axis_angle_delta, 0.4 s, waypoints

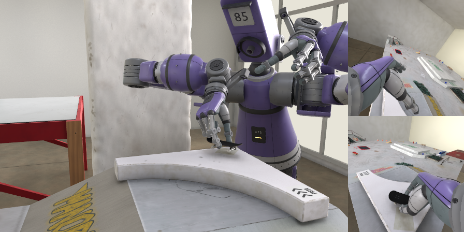R 456 -1 163, 13 41 -90, 97 -26 3, 17, tips 15 24 124, 15 70 125, 6 43 68, -10 41 60. L 497 126 349, 66 -54 -53, -65 -76 -4, 96, tips 15 12 123, 21 -106 124, 4 -106 125, -13 -107 122. Camera 1152 231 366, -86 -47 -19, -48 88 0

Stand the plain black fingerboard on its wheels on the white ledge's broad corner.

right position: -0.1 0.2 -0.2; rotation: 0.15 0.26 -0.95 0.3; gripper: 0.2; thumb: 0.0 0.3 -0.1; index: 0.0 -0.3 -0.1; middle: 0.0 0.0 0.0; ring: 0.0 0.0 0.0
